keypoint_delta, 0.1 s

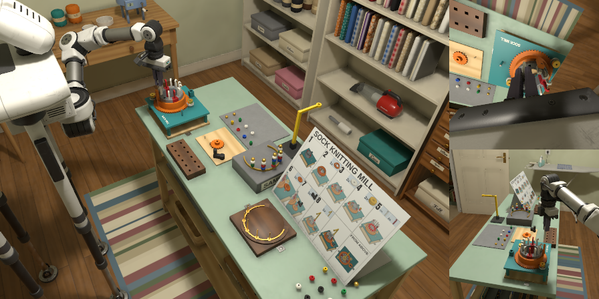R -273 855 1291, 0 100 -2, -89 0 46, 5. Base. Camera 1083, 0 69 72, 100 0 0

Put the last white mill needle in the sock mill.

R506519526494500504504500501
